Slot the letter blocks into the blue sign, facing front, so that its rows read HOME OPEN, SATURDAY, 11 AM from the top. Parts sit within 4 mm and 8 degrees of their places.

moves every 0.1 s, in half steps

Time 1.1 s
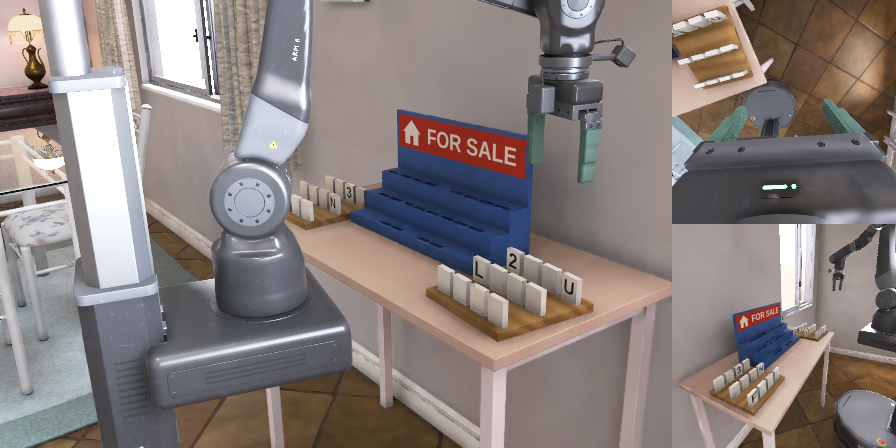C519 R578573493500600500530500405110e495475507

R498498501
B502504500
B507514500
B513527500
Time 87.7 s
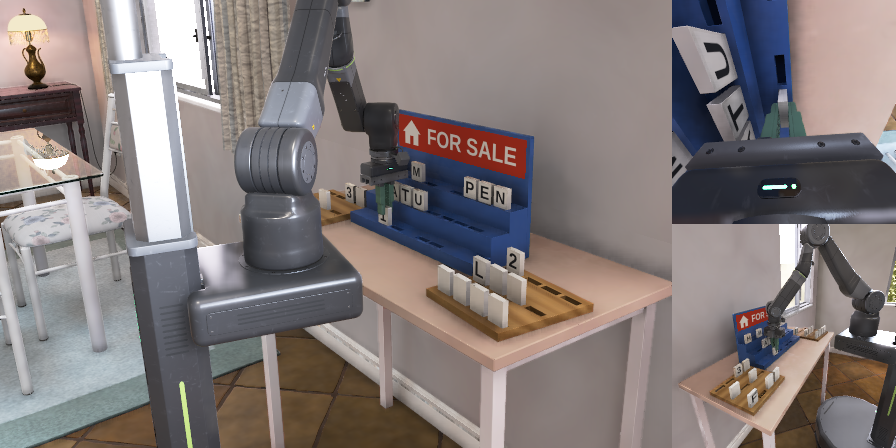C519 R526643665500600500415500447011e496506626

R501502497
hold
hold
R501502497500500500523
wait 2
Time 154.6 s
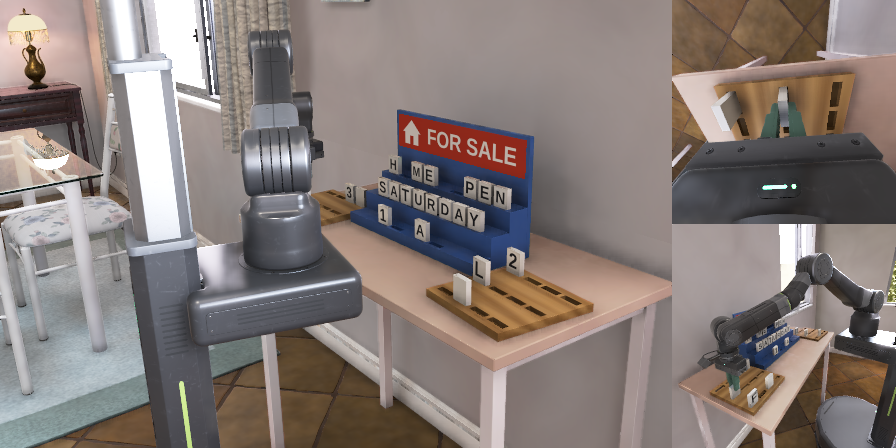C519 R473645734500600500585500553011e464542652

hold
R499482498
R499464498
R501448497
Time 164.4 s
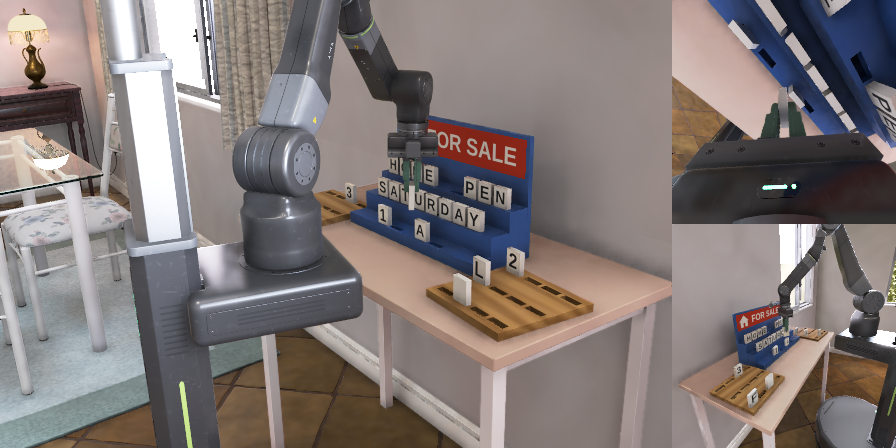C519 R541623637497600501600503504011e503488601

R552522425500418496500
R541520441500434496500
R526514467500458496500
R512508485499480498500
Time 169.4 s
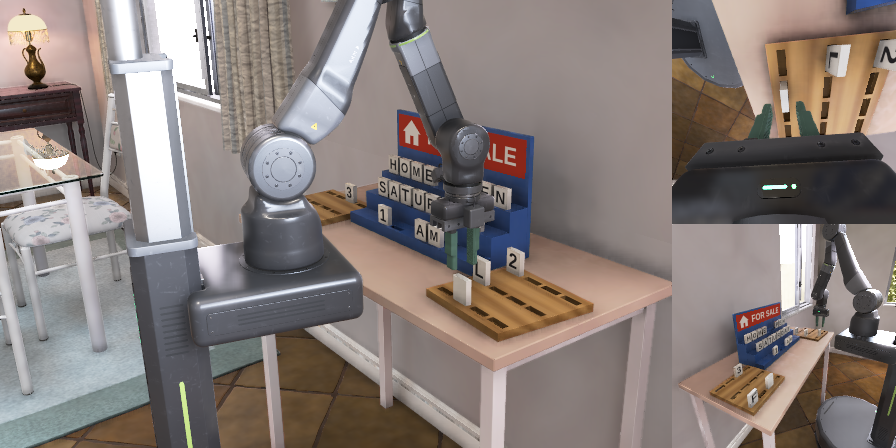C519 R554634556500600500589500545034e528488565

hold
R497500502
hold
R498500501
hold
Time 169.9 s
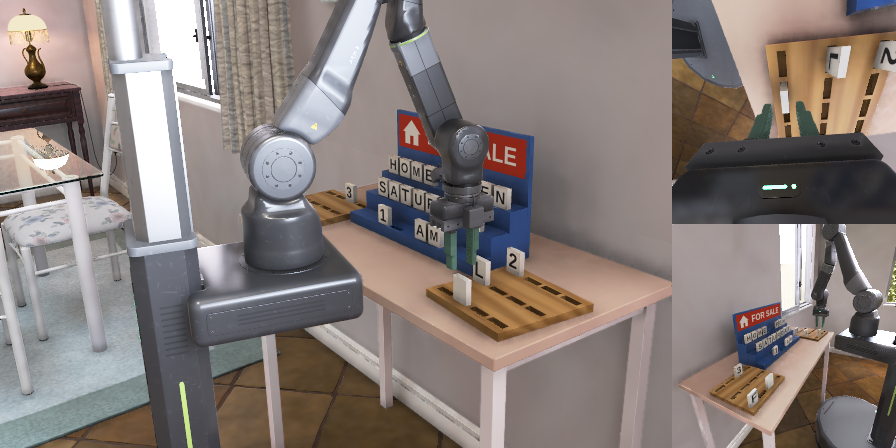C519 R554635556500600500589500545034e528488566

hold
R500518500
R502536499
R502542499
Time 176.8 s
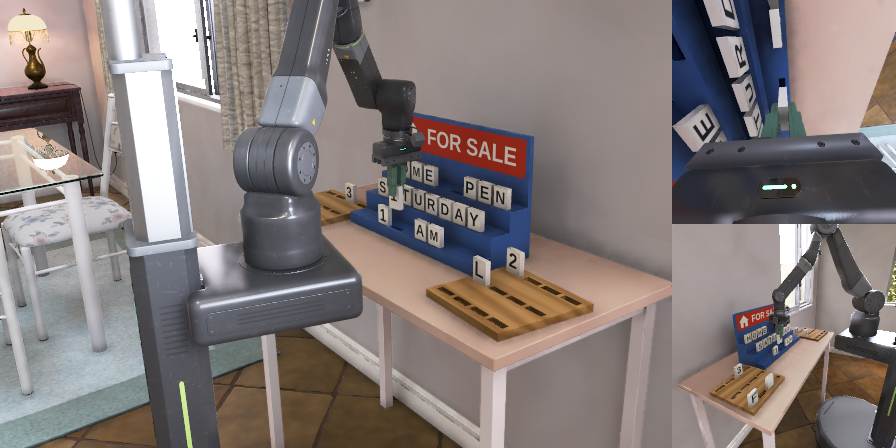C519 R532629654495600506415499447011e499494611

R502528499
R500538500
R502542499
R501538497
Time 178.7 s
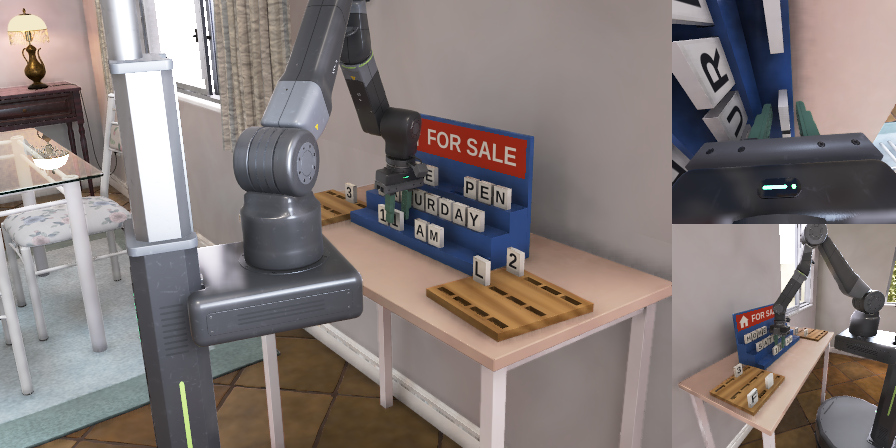C519 R532644655494599509415499447034e505503621

hold
hold
R499478498
R496458500
R482452513499500498500
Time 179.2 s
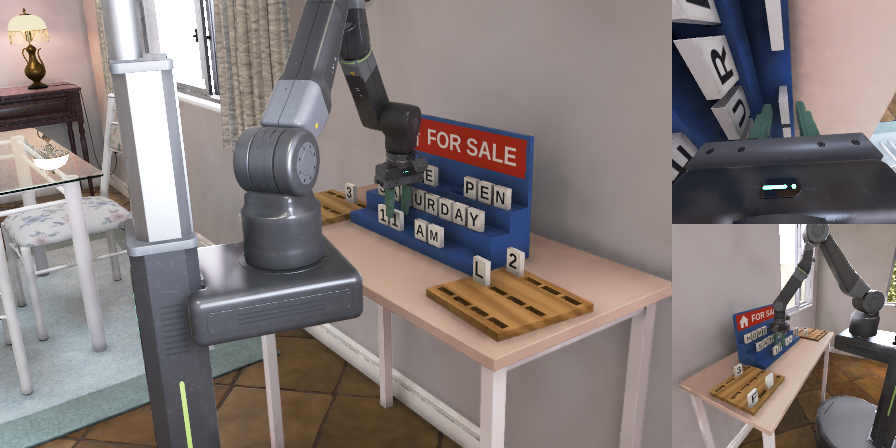C519 R532640655494599509415500447034e503500618

R465458531
R446468546498498497500
R430476553498498497500
R414484559496500498500
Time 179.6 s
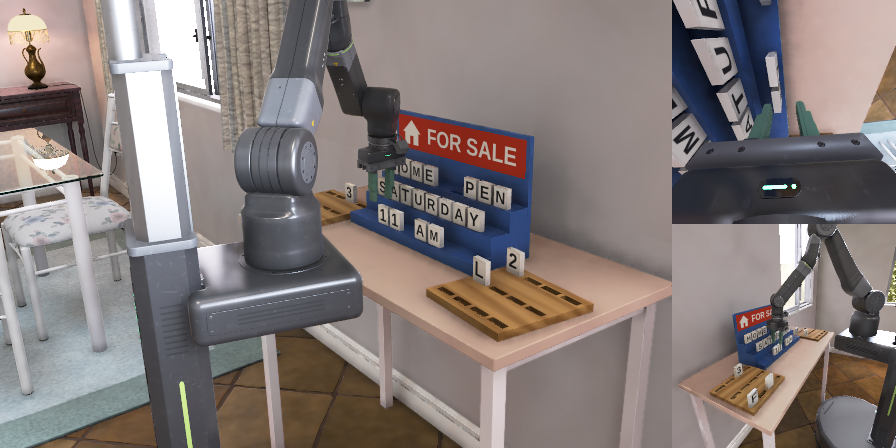C519 R521633665496600507416500446034e493497618

R404490565
R396496567496500498500
R394500569496500498500
R394502569496500498500
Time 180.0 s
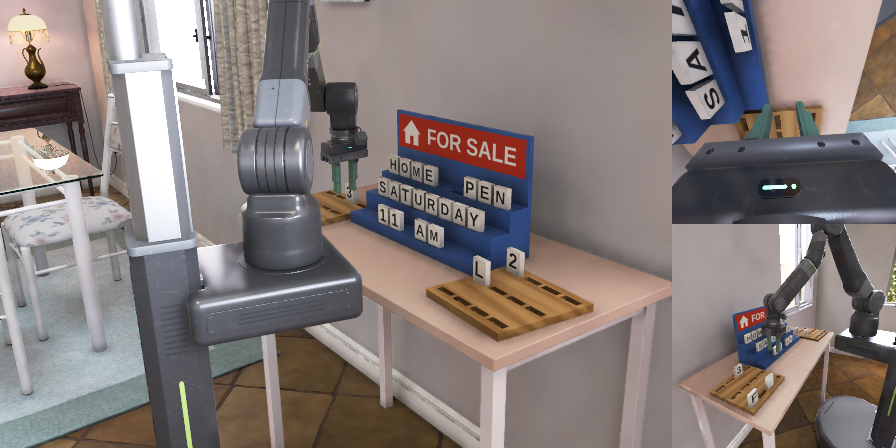C519 R499632680498600503416500446034e479500625

R397506565
R405506559497500499500
R415508553497500499500
R429508545497500499500
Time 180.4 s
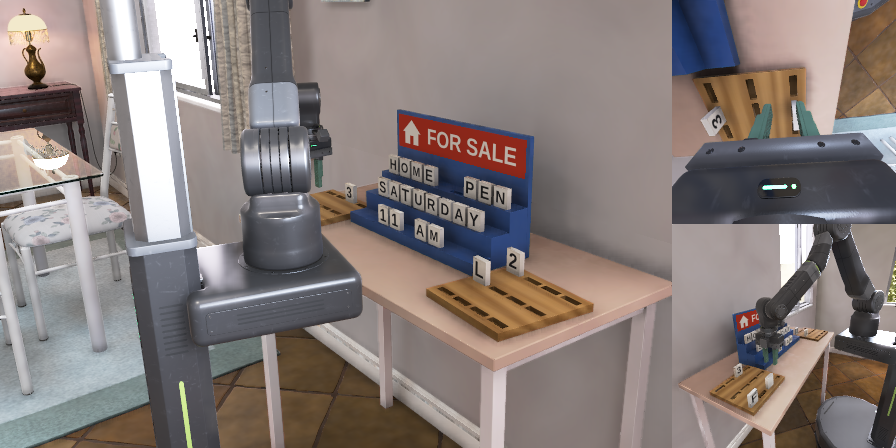C519 R477633694500600501416500446034e466507631

R443506533
R465502520
R485500507
hold
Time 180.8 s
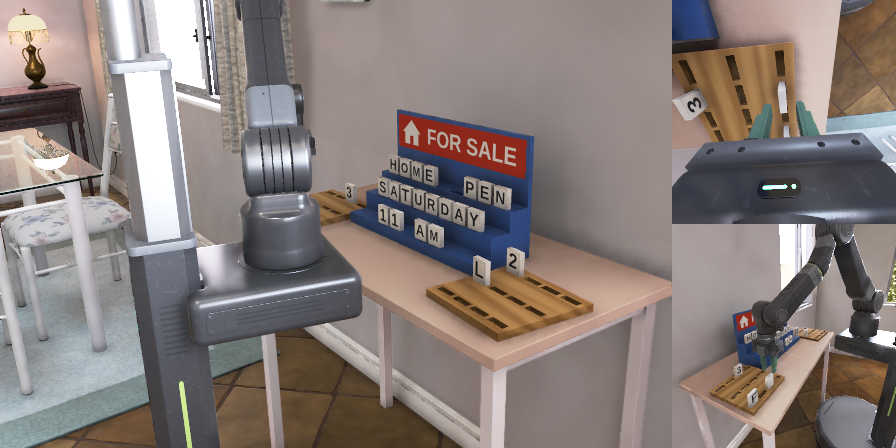C519 R469634699500600500416500446034e461511634

hold
R502500499
hold
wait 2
R502516499
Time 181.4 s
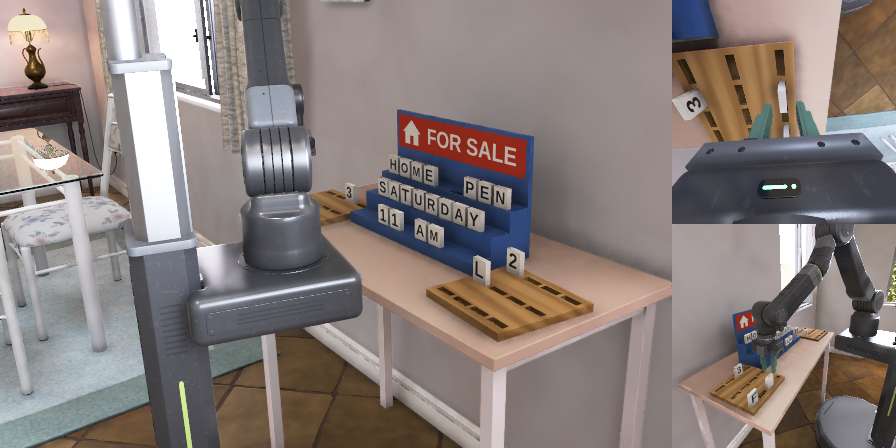C519 R469635700500600500416500446034e461511634

R504534500
R504542500
R502538499500500500466
R499526498
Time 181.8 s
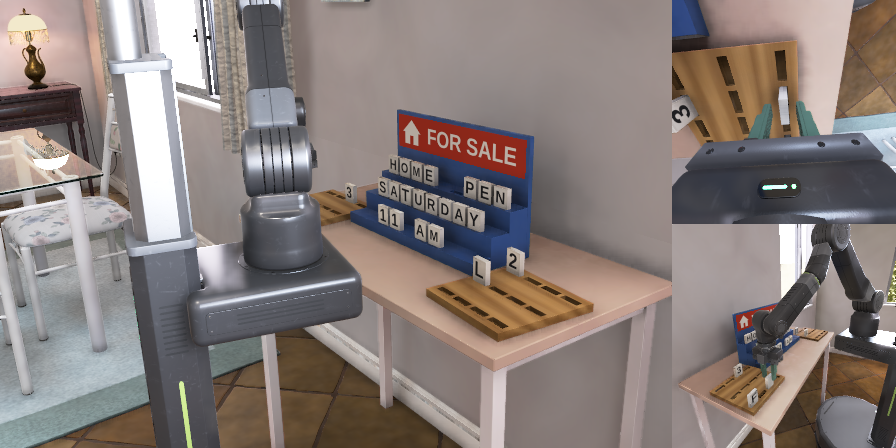C519 R469644700500600499416499446034e461516638

R499514498
hold
hold
hold
R501482497
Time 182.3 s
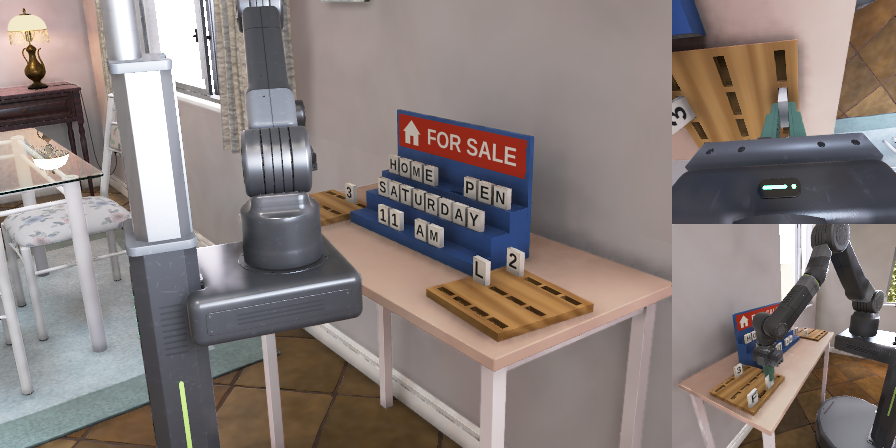C519 R469645700500600500416500446011e461517639

R501462497
R502448499
R504444495500496500500
R522444486501476497500
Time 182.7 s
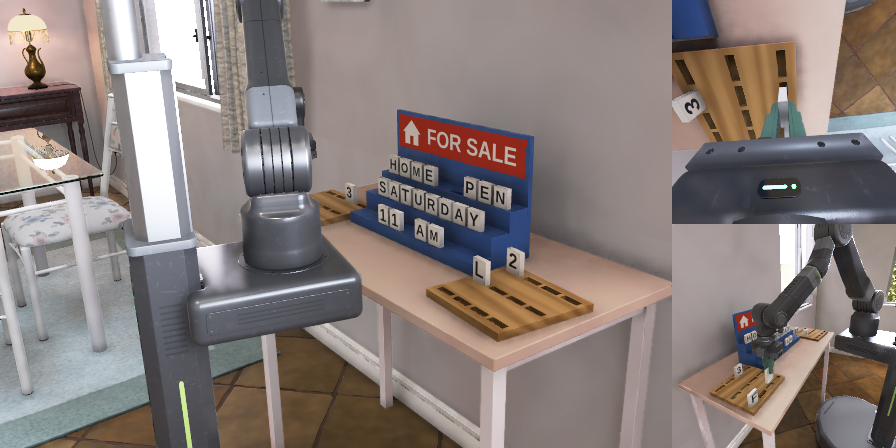C519 R470635700500600500416500445011e462511634

R544448472501452497500
R565452461501430497500
R582456454500416496500
R593460444500406493500
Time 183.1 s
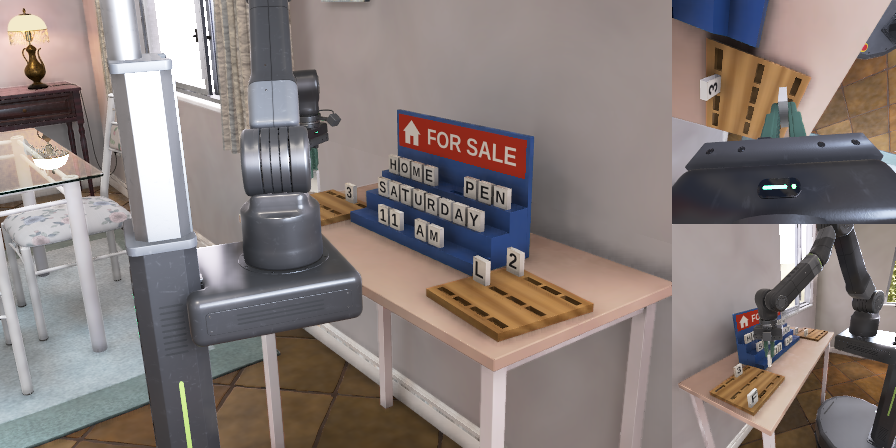C519 R481625693502600501445502416011e469501626

R601464439500402493500
R608468435497400492500
R612474434496400490500
R612476434498400489500
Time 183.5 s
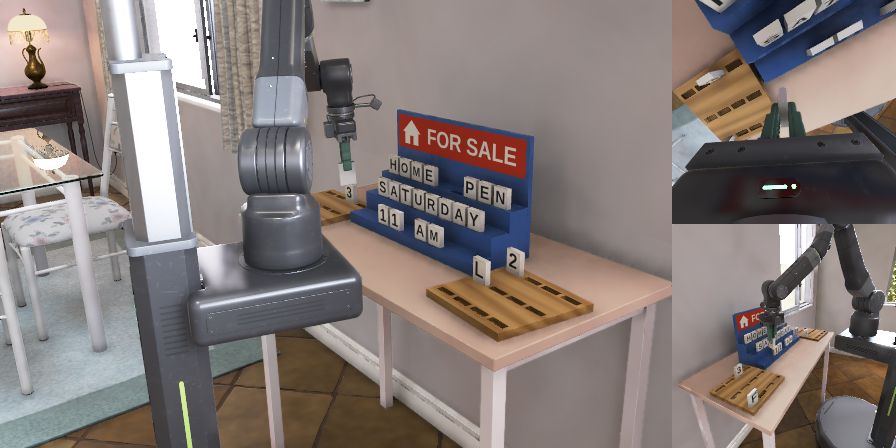C519 R506617678506600504526502404011e480493615

R611478433497398488500
R611480433494398487500
R612482434492400486500
R611486435492400486500
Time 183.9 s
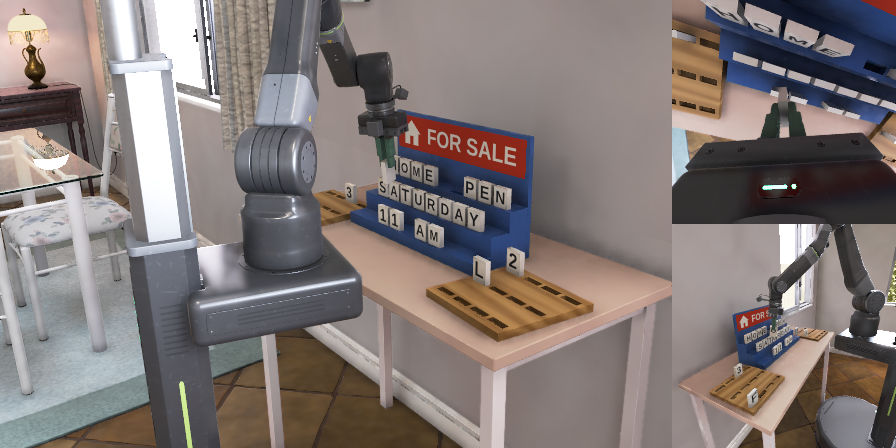C519 R531613663510599507586494449011e490488606

R607486438492400486500
R600488442490404485500
R590490448490408485500
R574492456490420487500
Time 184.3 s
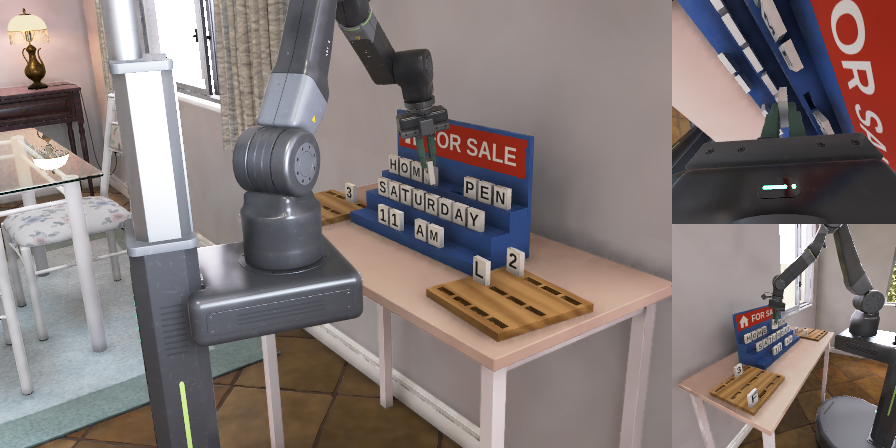C519 R553611650514599509597484521011e500486599

R559494466492436491500
R536496478494460494500
R514498489498480497500
R502498496
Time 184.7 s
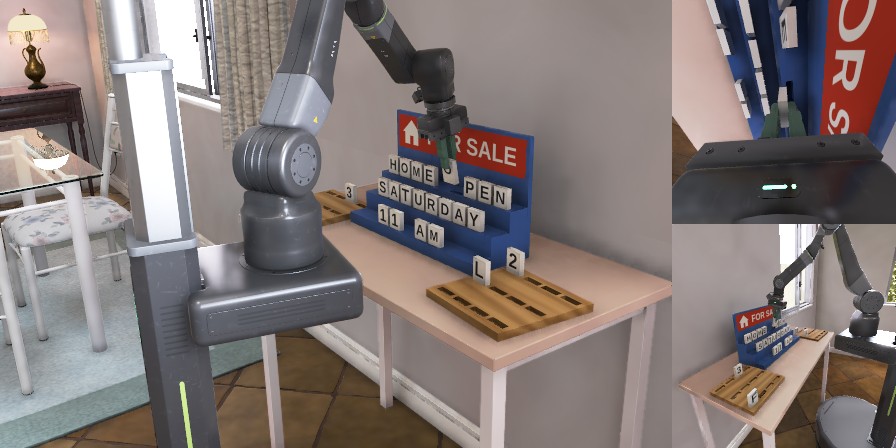C519 R562610645516598510583481552011e504487597

hold
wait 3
R497498499
hold
hold
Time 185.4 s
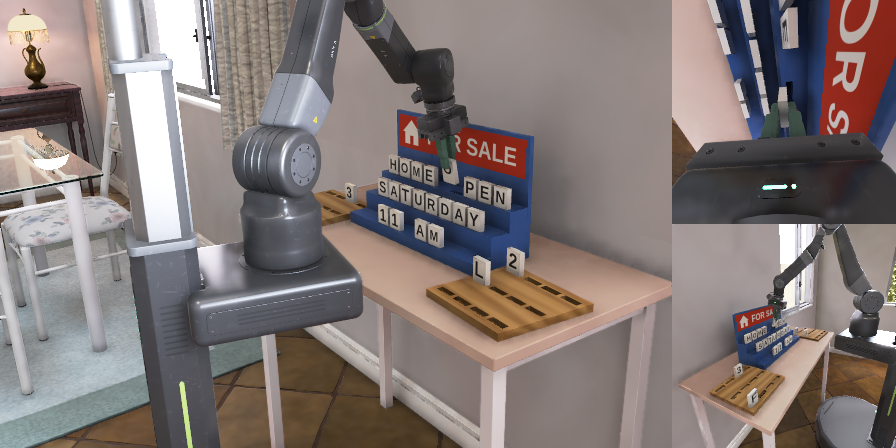C519 R562610645516598510583481552011e504487597

hold
R510508505
R521518511
R518524510
R509526504
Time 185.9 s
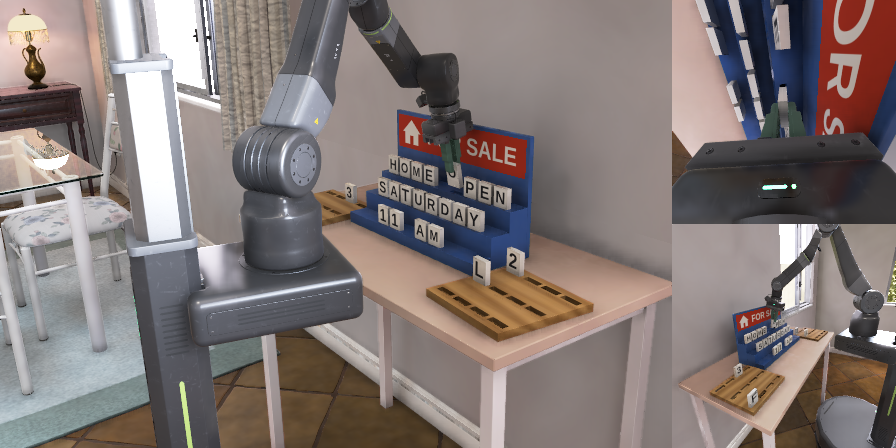C519 R565613647516598510583481552011e507489600

R502524499500500500500
R501522497498500501500
R502516499
R500512500499500503500
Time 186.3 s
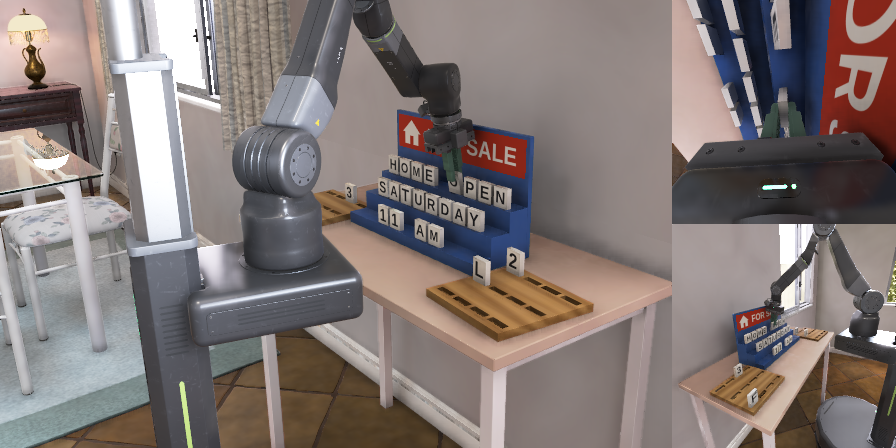C519 R566619648515598509583482552011e509492603

R499504498
hold
R498498497500500500500
hold
R498498497500500500527
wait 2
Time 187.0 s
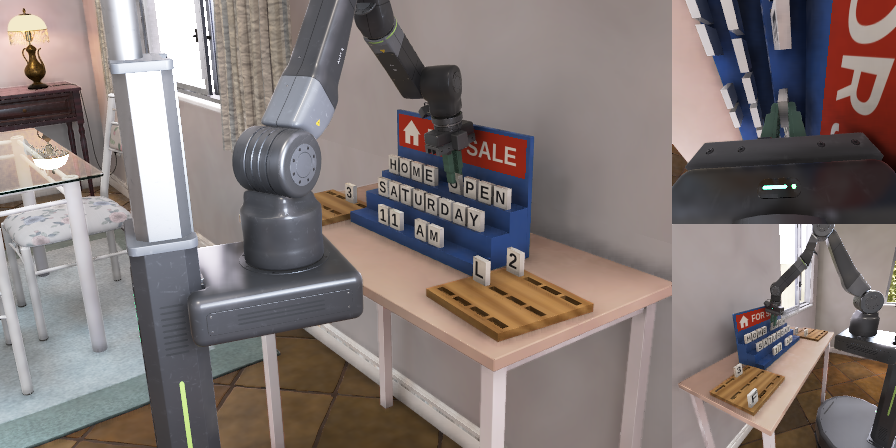C519 R566620648514599509583483553011e510493604

hold
hold
hold
hold
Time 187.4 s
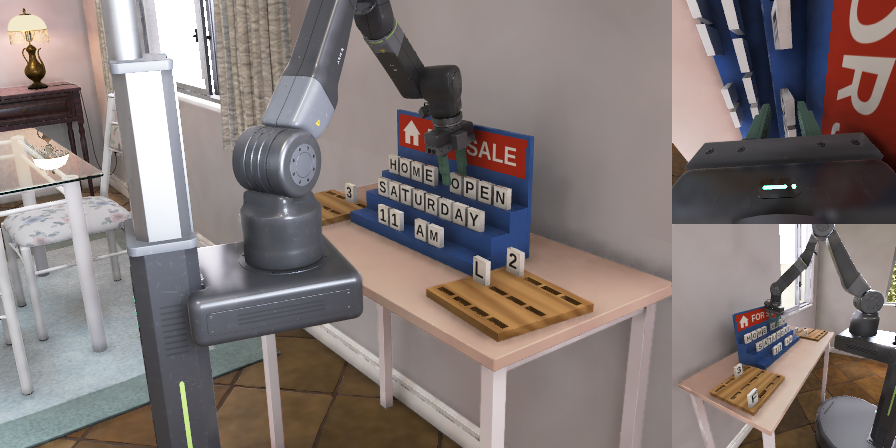C519 R566620648514599509583483553038e510493604

hold
R499494498
R499476498
R495460496
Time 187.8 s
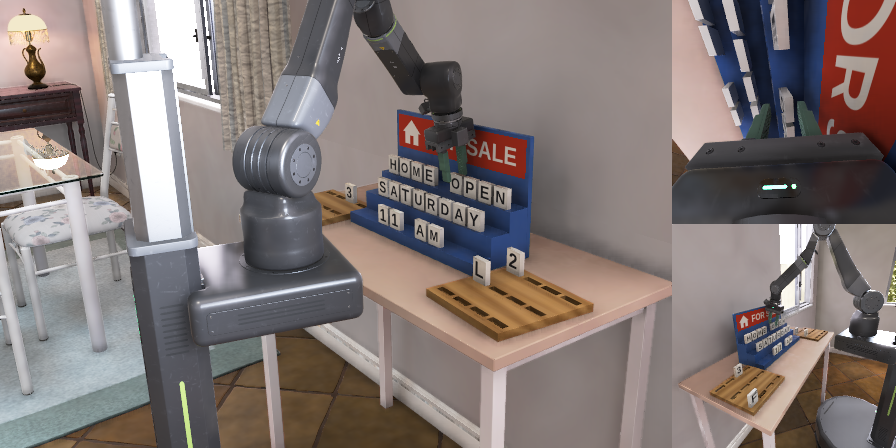C519 R566616648514599509583483553038e509492603

R471458483498500501500
R444466471496500505500
R422474459497500507500
R405484451495500508500
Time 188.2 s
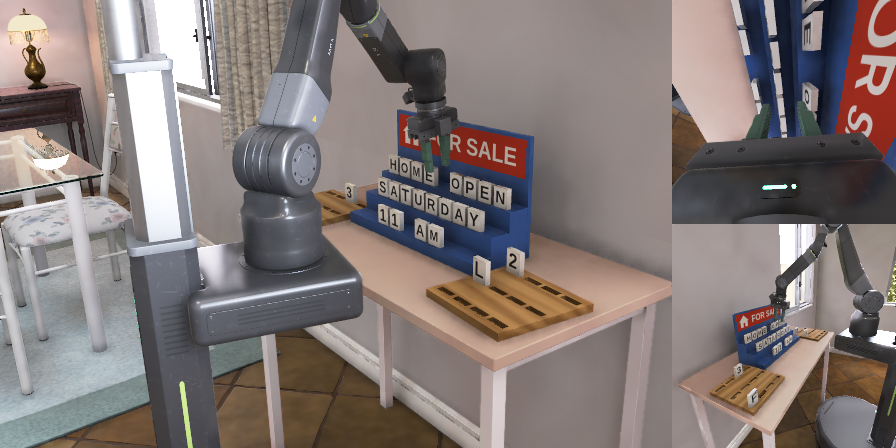C519 R552610641511599507584487553038e501485596

R395490445494500509500
R391494443494500509500
R391498443495500510500
R398500446495500510500
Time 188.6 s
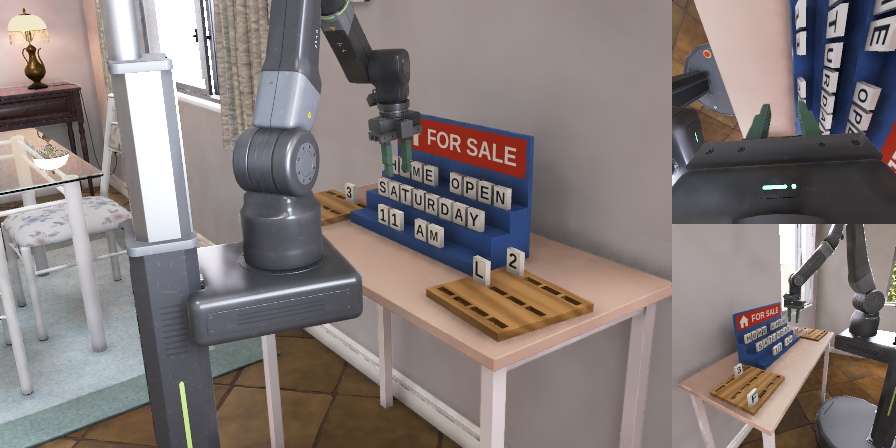C519 R529609630504600503585495553038e490478586

R413502455495500508500
R430502464497500507500
R456502478
R481500488
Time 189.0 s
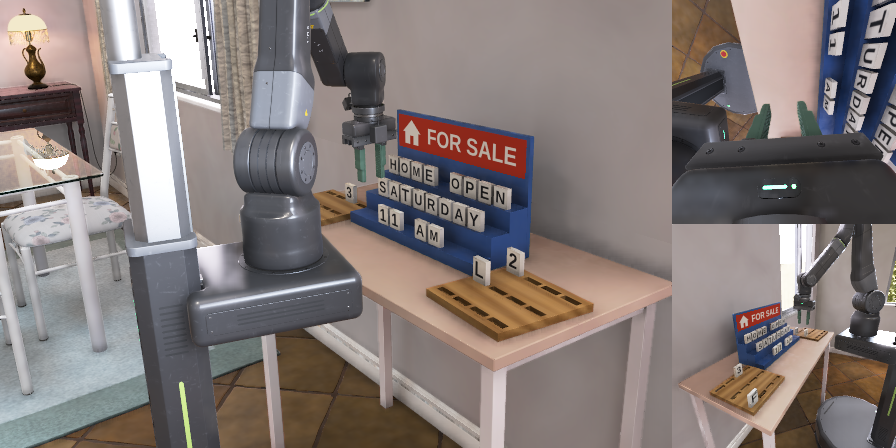C519 R516610623501600501585499553038e483476580

R495500496498500501500
R499500498
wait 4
R502500499
hold
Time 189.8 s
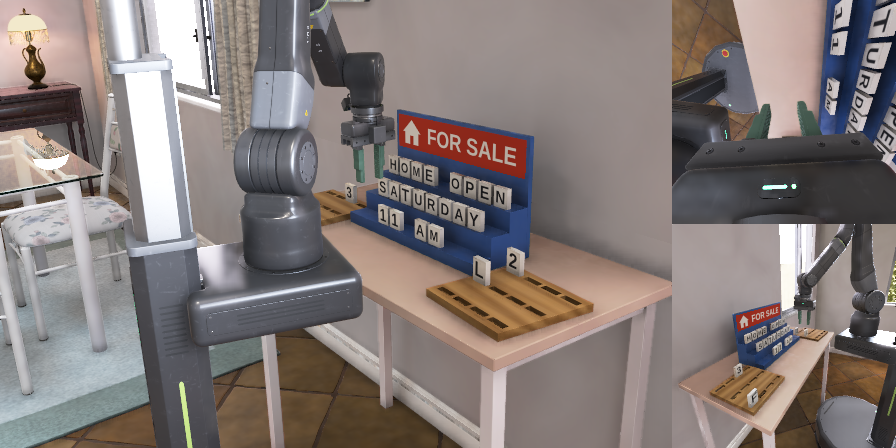C519 R515610623501600500585500553038e483476580

R502500499
hold
hold
hold
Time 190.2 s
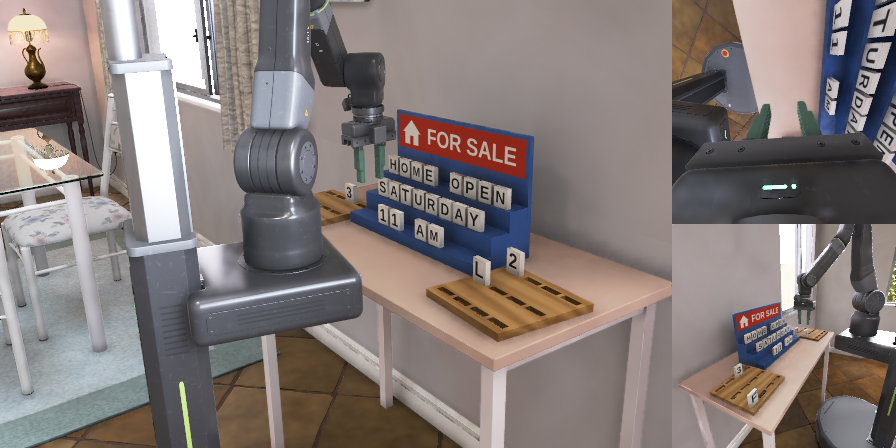C519 R516610623501600500585500553038e483476581

hold
hold
hold
hold
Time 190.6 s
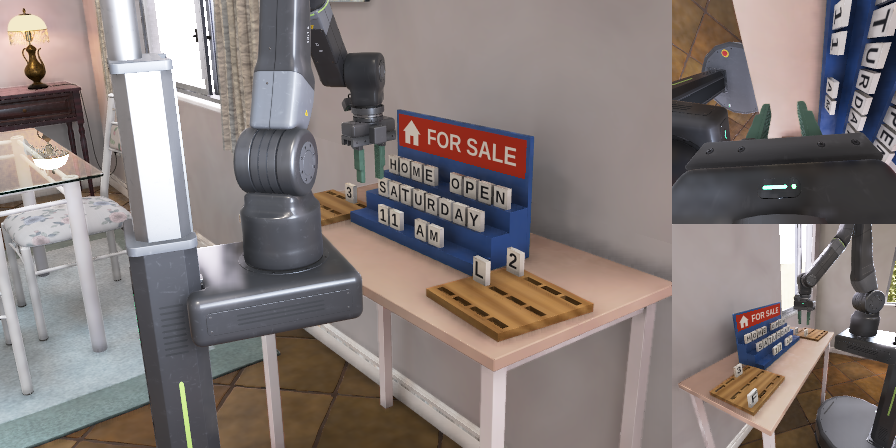C519 R516610623501600500585500553038e483476581

done
